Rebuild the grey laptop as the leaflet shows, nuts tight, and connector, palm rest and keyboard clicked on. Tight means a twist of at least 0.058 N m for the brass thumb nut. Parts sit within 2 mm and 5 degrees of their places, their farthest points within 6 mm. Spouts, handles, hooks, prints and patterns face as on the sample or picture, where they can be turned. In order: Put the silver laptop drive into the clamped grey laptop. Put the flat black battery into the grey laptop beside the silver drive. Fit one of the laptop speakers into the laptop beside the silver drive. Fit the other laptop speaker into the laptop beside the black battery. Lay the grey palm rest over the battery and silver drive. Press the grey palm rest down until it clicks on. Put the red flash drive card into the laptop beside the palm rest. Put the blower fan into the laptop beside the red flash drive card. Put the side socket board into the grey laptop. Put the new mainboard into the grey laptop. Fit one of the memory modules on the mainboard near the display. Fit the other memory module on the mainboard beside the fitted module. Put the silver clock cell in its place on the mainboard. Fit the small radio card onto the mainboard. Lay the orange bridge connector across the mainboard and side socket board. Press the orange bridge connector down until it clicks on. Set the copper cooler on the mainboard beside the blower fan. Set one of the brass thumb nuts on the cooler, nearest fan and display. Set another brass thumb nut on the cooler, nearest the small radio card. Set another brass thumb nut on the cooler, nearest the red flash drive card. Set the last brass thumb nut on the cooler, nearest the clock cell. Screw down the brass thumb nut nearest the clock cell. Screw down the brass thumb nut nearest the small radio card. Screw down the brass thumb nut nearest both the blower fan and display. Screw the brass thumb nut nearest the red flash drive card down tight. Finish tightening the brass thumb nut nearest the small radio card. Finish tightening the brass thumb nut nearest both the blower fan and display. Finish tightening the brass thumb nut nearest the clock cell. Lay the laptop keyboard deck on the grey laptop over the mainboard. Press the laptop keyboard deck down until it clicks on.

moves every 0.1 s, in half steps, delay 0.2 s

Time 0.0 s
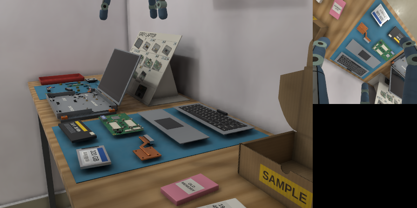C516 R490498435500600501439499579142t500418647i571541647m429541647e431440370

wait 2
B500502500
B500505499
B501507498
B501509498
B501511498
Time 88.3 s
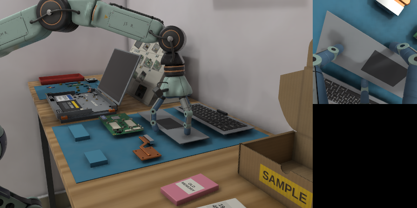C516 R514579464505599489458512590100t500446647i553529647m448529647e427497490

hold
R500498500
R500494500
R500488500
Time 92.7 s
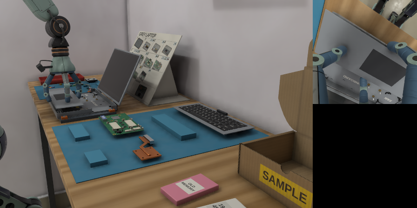C516 R415571525505599488458513590094t500452647i553526647m449525647e362440513

R500510500
R500508500
R500508500
R500506500
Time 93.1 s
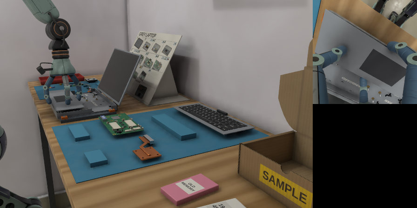C516 R415573525505599488458513590094t500452647i553526647m449525647e364441514

R500506500
R500506500
R500500500
hold
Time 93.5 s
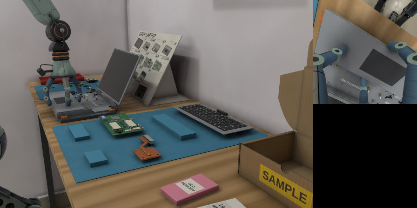C516 R415574525505599488458513590094t500451647i553526647m449525647e365441514

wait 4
Ri488497500
R501500499t500498500i490498500m509499500
Rt500491501i497502501m502503501
R501500499t500484500i503506500m495507500
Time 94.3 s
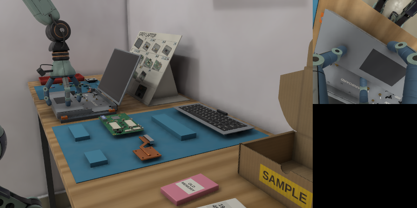C516 R415574525505599488458513590094t500451647i553526647m449525647e365441514

R502500496t500484500i505507500m493508500
Rt500490499i504507499m493507499
R500500497i503504499m496503499
R501494499i501501500m499501500
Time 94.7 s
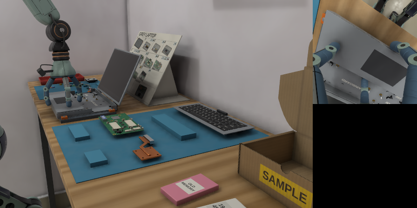C516 R416574525505599488458512590116t500434647i557533647m443533647e365441514

R499490501t500512500i495496500m505497500
R495488510503500500500t500515500i489493500m511494500
R491488517506500503500t500511500m510494500
R488490522508500503500i489494500m510494500
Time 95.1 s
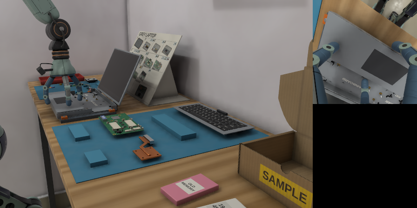C516 R415573525505599489458512590104t500443647i554531646m446531647e363440513

R488492525510500505500t500501500i495497500m504497500
R486494526510502505500t500502500i495497500m504498500
R486496526511502503500t500505500i497498500m504498500
R489496521508500503500t500499500i494497500m506497500
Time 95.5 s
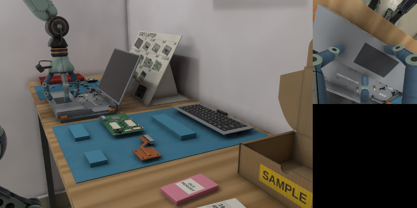C516 R412571531502600495458505591088t500447647i544526646m455526647e361440513

R492498515506500503500t500503500i498499500m503499500
R495500510t500503500i496498500m504498500
R498502504t500503500i501501500m499500500
R500502500m499500500
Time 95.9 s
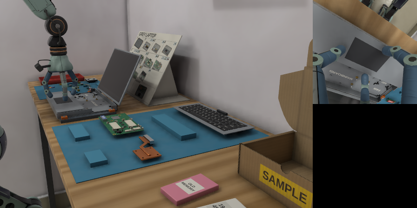C516 R410570534500600500458500591079t500451647i540523646m459524647e360440512

Ri502501500
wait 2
R500504500
R500508500
R500512500
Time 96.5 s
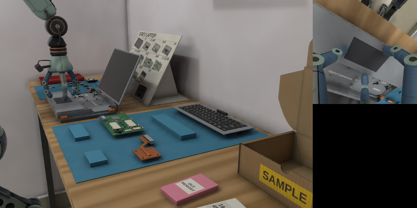C516 R410570534500600500458500591080t500452647i541524646m459524647e360440513

R500514500
R500514500
R499514499
R499514499
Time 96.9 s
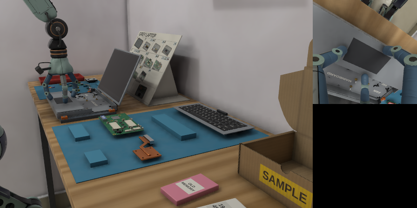C516 R411573534500600500458500591080t500452647i542524646m459524646e362440513

Ri500500501
Rm499501501
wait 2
R499516499m498501502
R499518499
R500520500i500500502
R500520500
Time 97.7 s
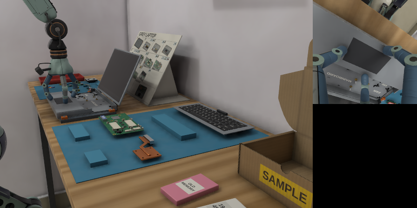C516 R411573534500600501458499591080t500452647i542524646m459524646e362440513

R500522500t500501500
hold
Rm497502502
hold
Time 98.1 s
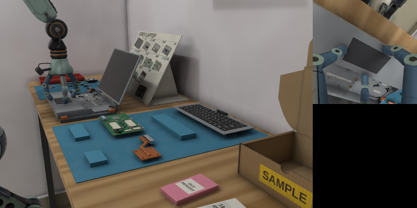C516 R411573534500600501458499591080t500451646i542524646m459523646e363440513

Ri500501502
hold
Rm496503502
R500520500
R500516500t500502500
R500508503
R500498506497504500500t500501500i499502501m495503502
R502486520499512499500t500509494i489495490m510495490
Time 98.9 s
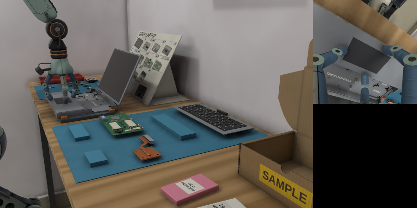C516 R411573535500600501458499591078t500453647i542523647m460523647e362440513

R505474538499522499500t500512490i490494490m510495491
R507470558499534499500t500512489i490493487m510494490
R509478575499544499500t500510493i498498498m503498498
R513486588500550500500t500503501i498499501m503498500
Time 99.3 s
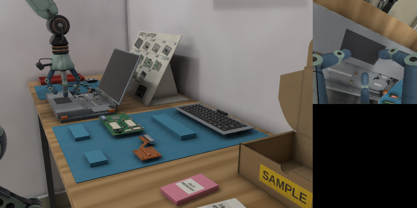C516 R411568543501600500474500597055t500465637i530518637m468518639e361440513

R513492597500556500500t500496503i497498497m503498495
R513498600500558500500t500497499i497499495
R514500601501558501500t500500496i498499496m502499496
R514500598503556500500t500503496i498499499m502499499
